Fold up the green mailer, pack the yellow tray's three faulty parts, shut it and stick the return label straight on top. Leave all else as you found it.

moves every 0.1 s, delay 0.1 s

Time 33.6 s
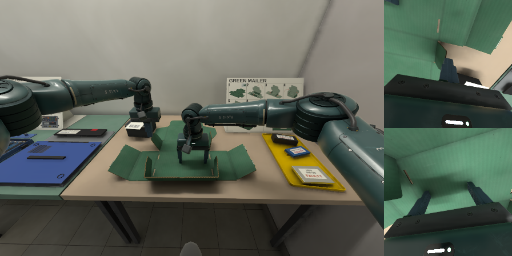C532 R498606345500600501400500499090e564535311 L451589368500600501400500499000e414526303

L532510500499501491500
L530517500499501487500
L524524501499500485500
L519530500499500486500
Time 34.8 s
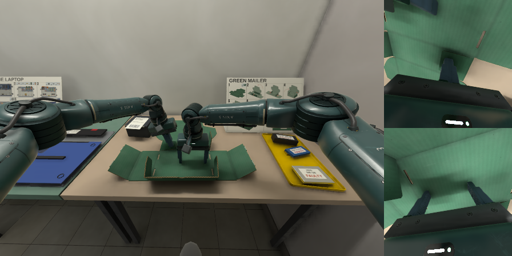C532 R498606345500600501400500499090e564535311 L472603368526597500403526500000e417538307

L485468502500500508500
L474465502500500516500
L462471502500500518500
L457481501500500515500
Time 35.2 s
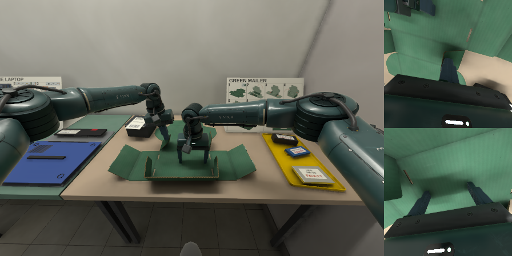C532 R498606345500600501400500499090e564535311 L466591368515599500401515500000e417530305

L470492501499500509500
L489499502499500504500
L499502502
hold
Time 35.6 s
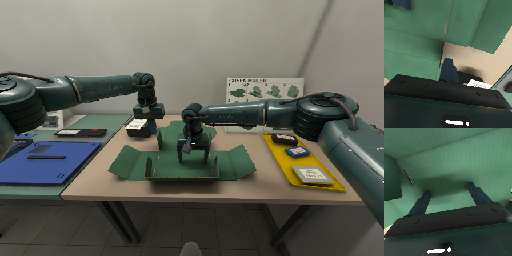C532 R498606345500600501400500499090e564535311 L454586367500600500400500500000e416526304

hold
hold
L500503502
L499504503
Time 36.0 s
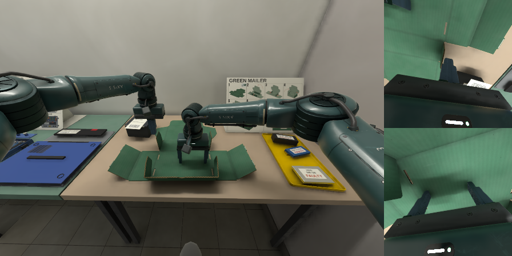C532 R498606345500600501400500499090e564535311 L454586367500600500400500500000e416525304

L499504503
hold
hold
L499500502499486501540e505494500
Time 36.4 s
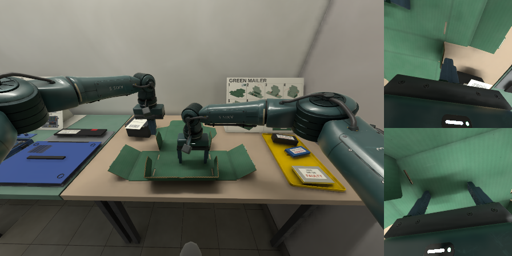C533 R498606345500600501400500499090e564535311 L454586368500600500400500500000e416526304

L499497502497473502540
L499495502496467503540
L499496501496466503540
L498496502497466503540
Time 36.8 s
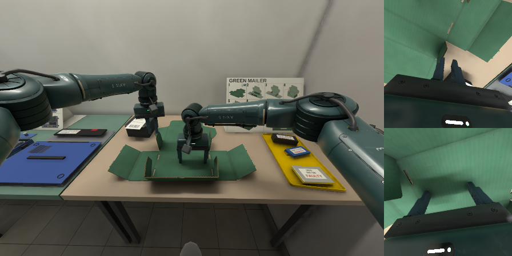C532 R498606345500600501400500499090e564535311 L454585368498600497405497469022e419524304

L498496502497466503540
L499496501496467503540
L500497501496467503540
L500497502496466503540
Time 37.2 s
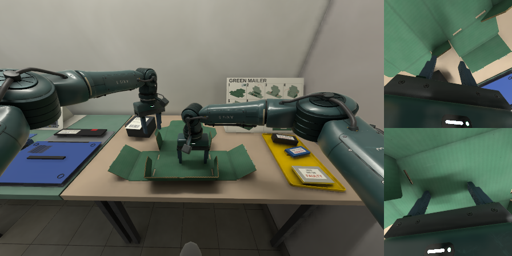C532 R498606345500600501400500499090e564535311 L453582368497599491431491428058e424524305

L500498502496466503540
L501500501496467504534
L504504501496468503500
L510515502498475502500
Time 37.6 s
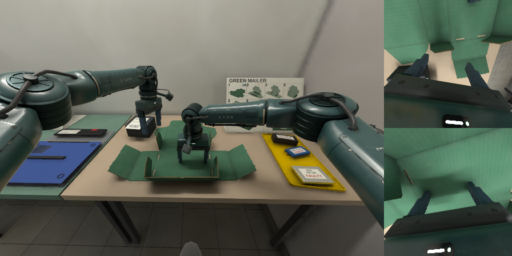C532 R498606345500600501400500499090e564535311 L454580367498599484474484405094e428525307

L514527502498484502500e511511504
L511534502499492501500e508512505
L505534501
L501522496
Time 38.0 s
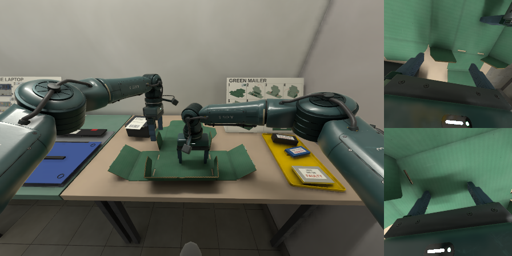C533 R498606345500600501400500499090e564535311 L458589367500598481500481402110e432529308

L500506490
L499493489
L499488489
L500486487
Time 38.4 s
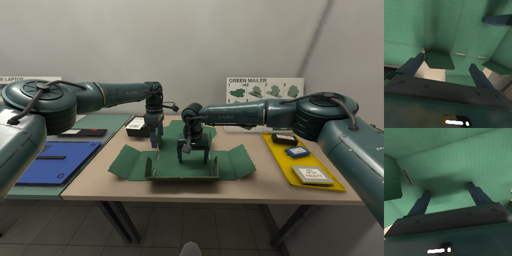C533 R498606345500600501400500499090e564535311 L458593364500598482501482402110e427528307

L500487484
L500489481
L500492479
L500495478
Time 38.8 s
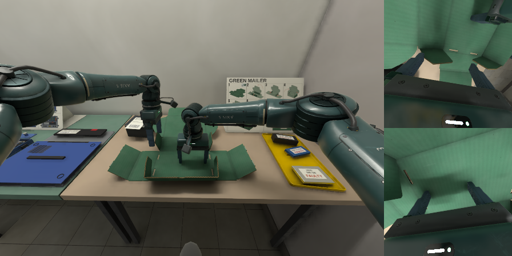C533 R498606344500600501400500499090e564535311 L459586358500599484501484401110e421521304

L499498478
L499501478
L499504478
L499506479e491494494
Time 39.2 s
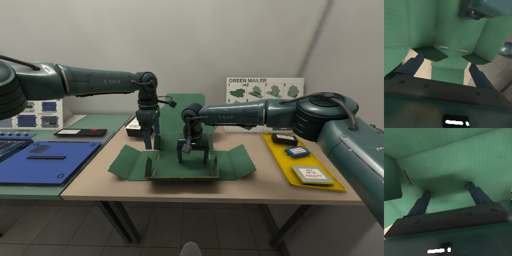C532 R498606345500600501400500499090e564535311 L459583350501599484500484401110e414517300

L499508481
L499510482
L499511484
L499513487498500501500
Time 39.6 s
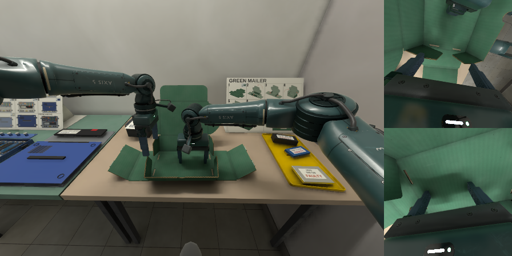C532 R498606345500600501400500499090e564535311 L459583342501599484500484401110e410514296

R499514499 L499513491500500501500
R499497499 L498513495502500500500
R499480499 L498512498502500500500
R500477500 L498510499500500500500
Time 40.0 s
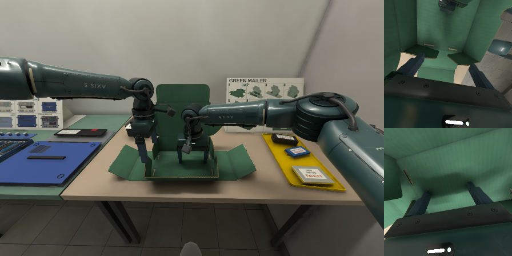C533 R498605344501600500400501499090e564535311 L459585338500599489500489401109e407512294

R500487501
R500499501
L499508499
R502498501500500500478 L499508500497500500460
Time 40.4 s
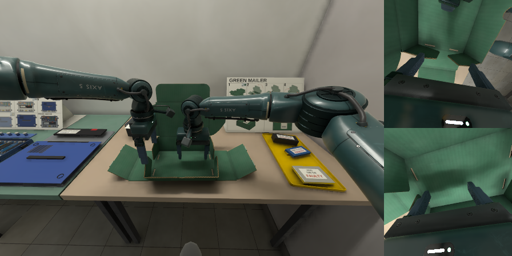C533 R498599344500600500400500499090e564532310 L459585338501600492500492400109e406512293

R509480502 L499510502498500501460
R517461502 L500510504500500501460
R521452502e517475490 L500510504501500501461
R524456500e518477489 L500510505502500500500
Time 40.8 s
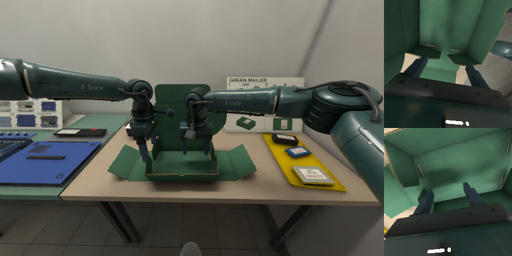C533 R502591344500600501400500500068e568528308 L459586338500600492500492400087e406512293

R535471501e528486488 L501510504503500500500
R547488501e538496487 L501509504504500500500
R555498502501500500500e544501484 L501508503504500500500
R555502501502500500500e544504481 L500508504503500500500
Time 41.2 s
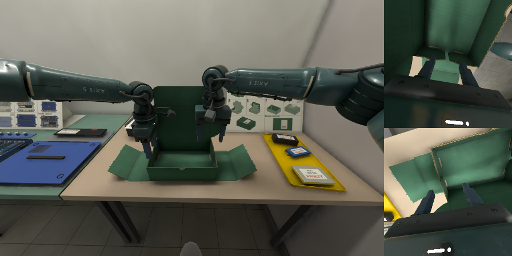C533 R517578345500600501400500500068e580522303 L460588340500600497501497400057e407513293

R555505500504500500500e544505478 L500509503
R555507500506500500500 L500510502
R554507500507500500500
R554508500507500499500
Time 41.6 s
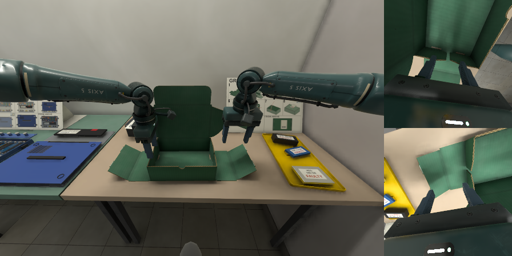C533 R540579345499600507400499499068e599524294 L460588341501600501501501400056e406512293

R552513501506500499500 L500511501499501501500
R548520501505500500500
R536533501503500500500e521515479
R522543501 L499510501
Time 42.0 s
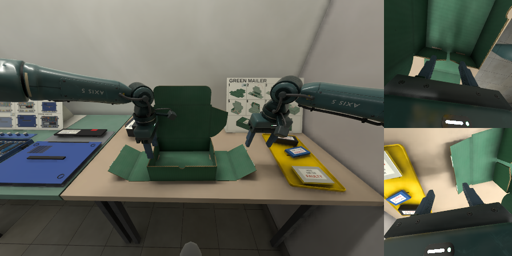C533 R562584344499599516400500499068e614530282 L460588342500600501501501400056e406512293

R510547501
R501542501
R484517501
R469491501
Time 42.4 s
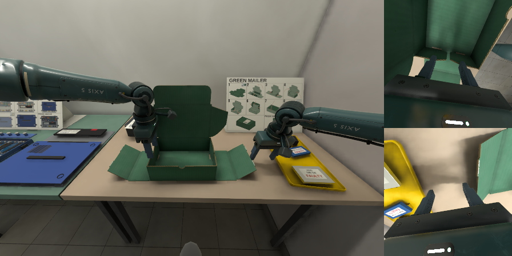C533 R568602344500599517400500499068e617536279 L460588341500600501501501400056e406512293

R465479501
R468482501
R472485501e485488513
R476488501e486488511
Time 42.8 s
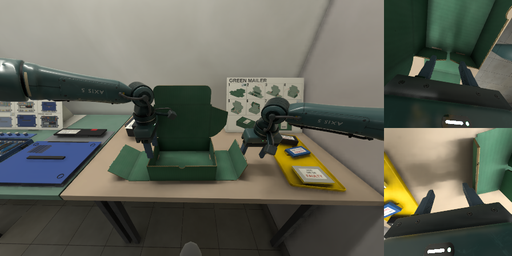C533 R555596344500599517400500499068e611533286 L460588341500600501501501400056e406512293

R480487501
R481484501
R478483501
R475485501
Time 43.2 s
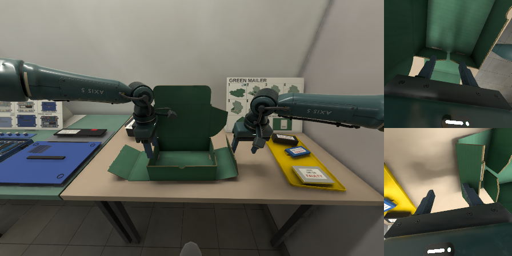C533 R546590344500599517400500499068e606528290 L460588341500600501501501400056e406512293

R472488501500500503500
R470493501500500507500
R471500501500500513500
R475506501500500518500
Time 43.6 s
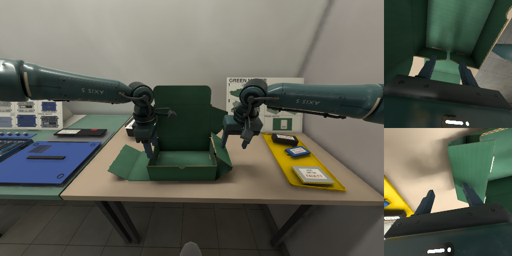C533 R535584344495598517400496499068e600526294 L460588341500600501501501400056e406512293

R483510501500500520500
R489511501500500520500
R494510502500500518500
R496509502500500514500
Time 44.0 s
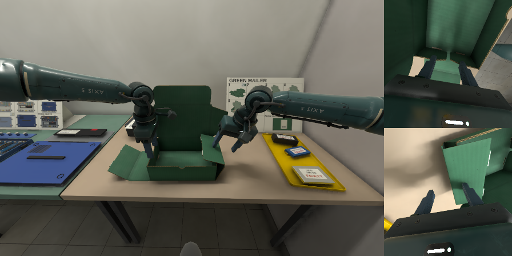C533 R527587344469593518405469499068e606533292 L460588342500600501501501400056e406512293

R498507502500500508500
hold
hold
hold
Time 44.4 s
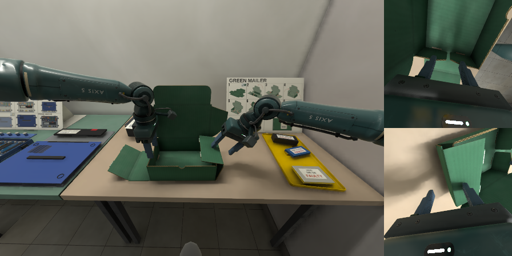C533 R525588344456588518411455499068e610538289 L460588342500600501501501400056e406512293

R492504501499500498479e493494506
R483504501499500496500
R478504501500500493500
R478505501500500490500
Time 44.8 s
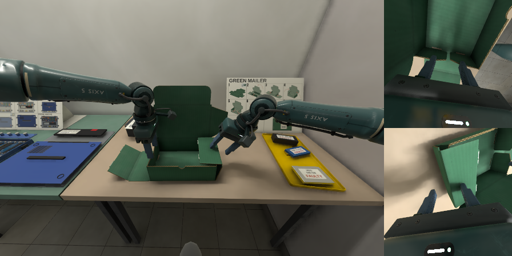C533 R522589344457589517410457499054e607537291 L460588342500600501500501400056e406512293

R480507502501501487500
R483509503504501484500
R490513504508502480500
R496517505512503479500
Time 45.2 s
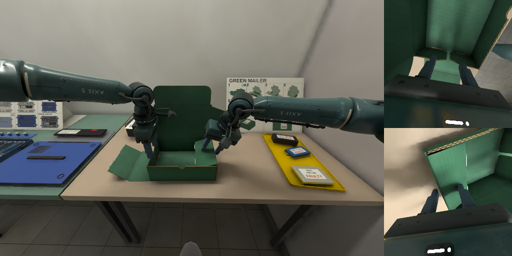C533 R514590344473594520404472499047e595532299 L460588342500600501500501400056e406512293

R499519506516502482500
R502521507517501487500
R510518507515501493500
R517512506511501498500
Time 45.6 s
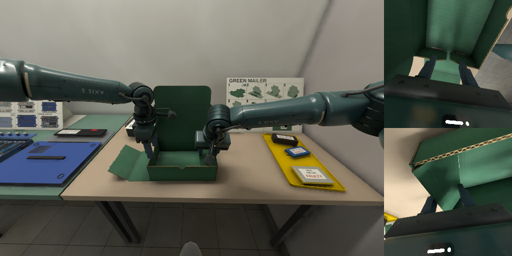C533 R513597346498591540400498499048e584527303 L460588342500600501501501400056e406512293

R514506504506500500500e510499495
hold
hold
R504501501500501499500
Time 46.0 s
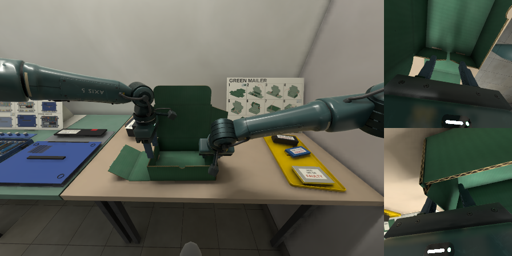C533 R517600347499587550400499499049e587527302 L460588342500600501500501400056e406512293

R503501501500501499460 L498510501499500500512
hold
R503500502
L499511499
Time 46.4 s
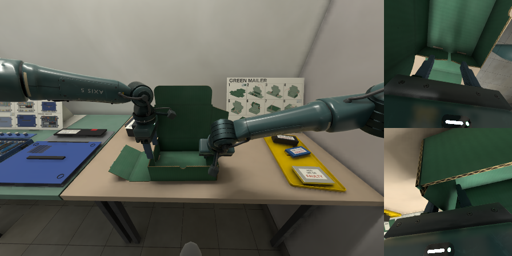C533 R517600347499586550400499499034e587527302 L460588342501600501500501400064e406512293

R503500502
hold
hold
R497502502
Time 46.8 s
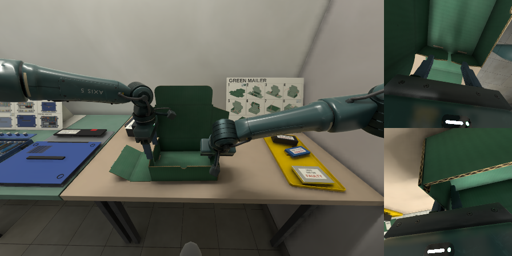C533 R518600347499587550400500500014e587527302 L460588342501600502501502400067e406512293

hold
R497503502
R497505501 L499503499
R497506501500500500490 L499489499
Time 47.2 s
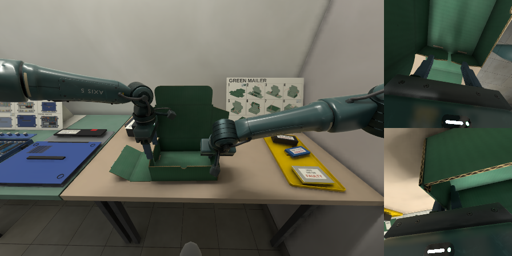C533 R518600347500587550400500499013e587527302 L460588342501600502501502400067e406512293

R497507501 L492482500499508501500
L478485502501522502500e486497489
R499506500499500500497 L466495502503533503500e477502486
L462499502503536503500e473506485
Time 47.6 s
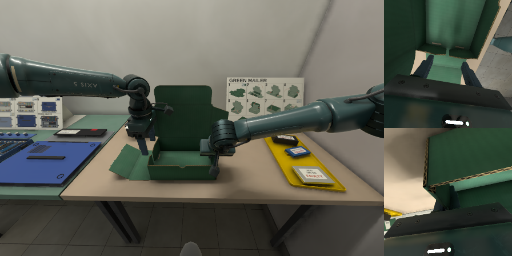C533 R518600347500586551400500499009e587527302 L456583342499600501486501401068e403511291

L462499503503536504500e473508484
L462500503503537504500e474509483
L463500503503537504500
L463499503503537503500
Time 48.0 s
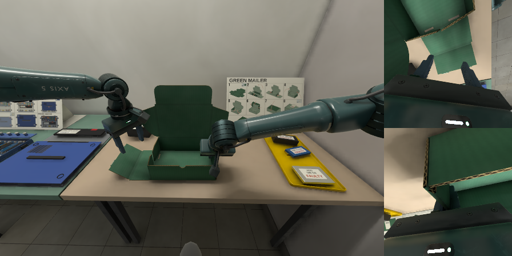C533 R518600347500586551400500499009e587527302 L440582342497600508438504421068e392514284

L463499503503536503500
L463500502503537504500
L464504502503536504500e480512480
L462511502503534503500
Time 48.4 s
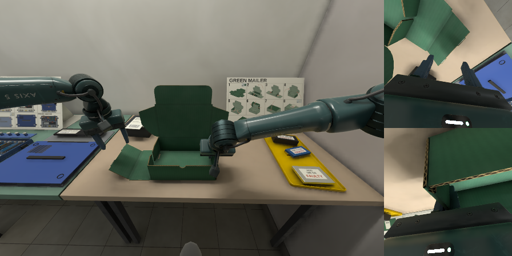C533 R518600347500586551400500499009e587527302 L424582343498599514407503464068e382520275

L467523502502525502500
L476537501501513502500e487526492
L487544501e493522499
L495545501
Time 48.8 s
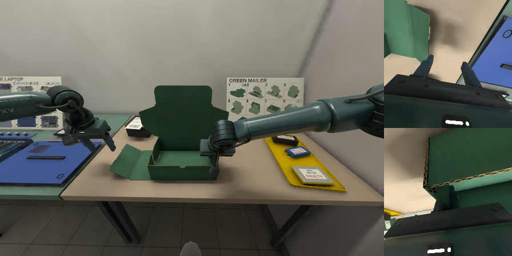C533 R518600347500586551400500499009e587527302 L411591343500598517400500499068e375528269

L508528501
L524502501
R499505500 L534483501
L534479500
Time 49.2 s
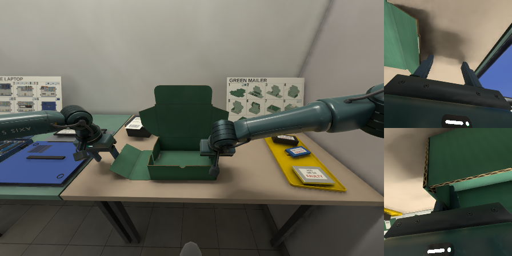C533 R518600347500586551400501499009e587527302 L414602343500598518400500500068e375532272

L530483499
L525487500
L522488500
L520485501e510489508
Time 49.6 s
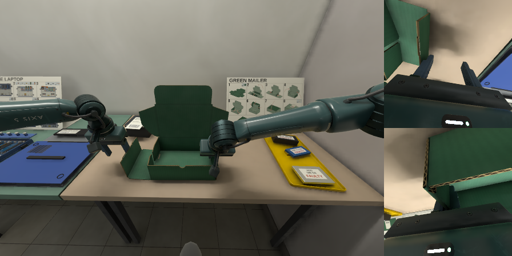C533 R518600347500586551400501499009e587527302 L426594343500598518400500499068e380527277

L520483501e510488507
L523483501e512487508
L526485500500500498500
L530489500500500495500
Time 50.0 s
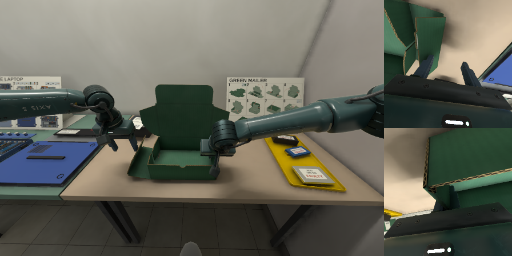C533 R518600347499586551400500499009e587527302 L435587343499598518400499499067e384523280

L529495501500500489500
L527503501499500483500
L520508501499500480500
L514510501500500480500
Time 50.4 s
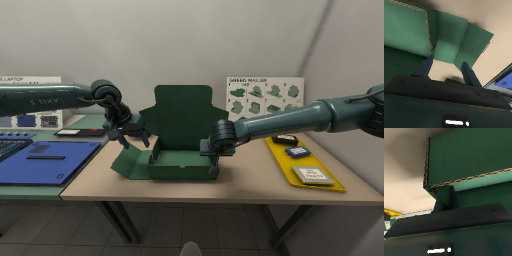C533 R518600347500586551400500499009e587527302 L447585343513598517401513499068e386523282

L508509500500500481500
L505508501500500483500
L503506501501500488500
hold
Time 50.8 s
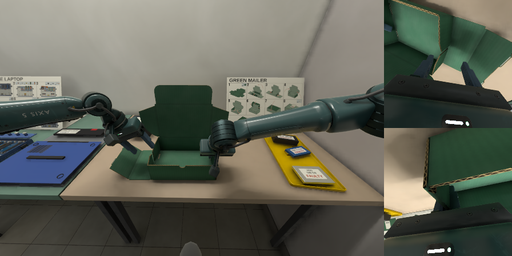C533 R518600347500586551400500499009e587527302 L451588343539591517408540499068e380532279

hold
hold
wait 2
L500499499
hold
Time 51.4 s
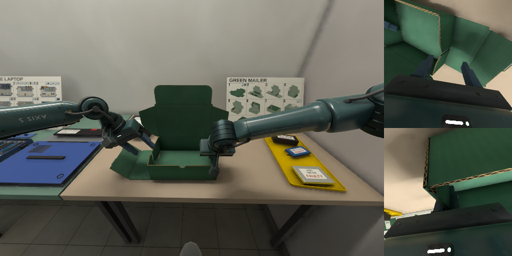C533 R518600347500586551400501499009e587527302 L452589343543588518410544500068e379533278

hold
L500501501499500500500
Le501495500
hold
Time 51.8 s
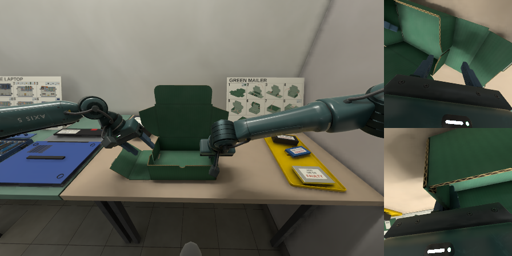C533 R518600347500586551400501499009e587527302 L452589343543588518410544499068e379533278

hold
L482492500500501492468
L464484500500501485500
L453482500500500481500
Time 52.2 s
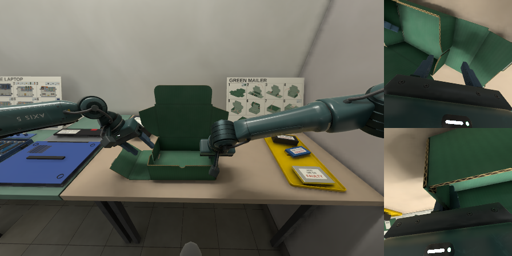C533 R518600347500586551400500499009e586527302 L449588343546587517412547500064e377533275

L454487500500500483500
L455502499500500489500
L461517498500500495500
L485526499
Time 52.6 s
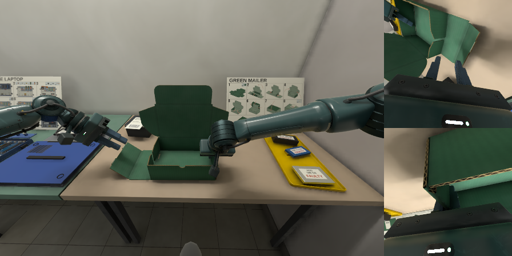C533 R518600347500586551400501499009e587527302 L430583342565574518425566500036e369541263

L510528500
L524528500e504503510
L523526500e504500509
L514516500500500500500
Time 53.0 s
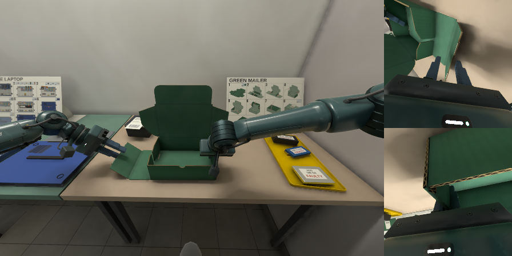C533 R518600347500586551400500499009e587527302 L430594342566573518426567500036e369544263

hold
L500501501
hold
L500500501500500500464
hold
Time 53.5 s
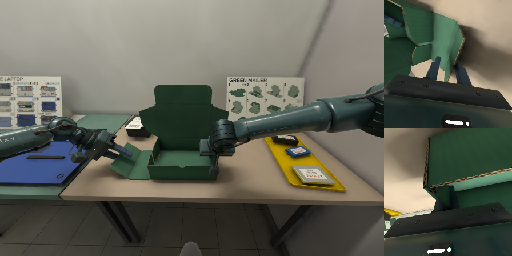C533 R518600347500586551400501499009e587527302 L434598342566573518426567500036e370544264

hold
L500501500
hold
hold
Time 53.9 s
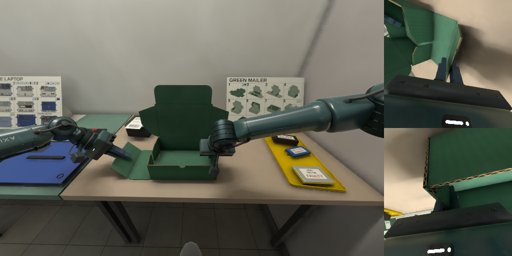C533 R518600347500586551400501499009e587527302 L434598342566573518426567500006e370544264

hold
hold
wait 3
L503499500
L503498500500501501500
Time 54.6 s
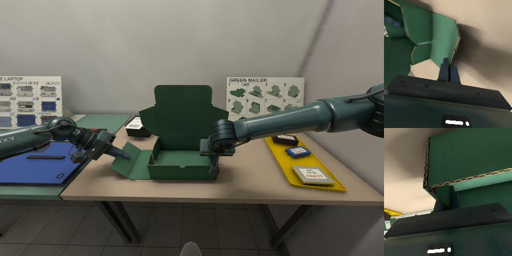C533 R518600347500586551400501499009e587527302 L433598342565574518425566500002e370544264

L504495500500501503500
L506491500499501507500
L509484500499501513500
L513479499500501518500
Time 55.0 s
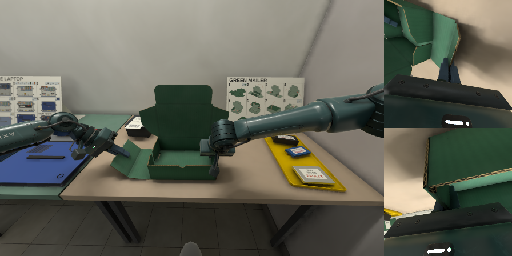C533 R518600347500586551400500500009e587527302 L434595342558579518420559500003e370542265

L517476499500501520500
L522475499499501521500
R498505500 L527476499499501522500
L530478499500500524500
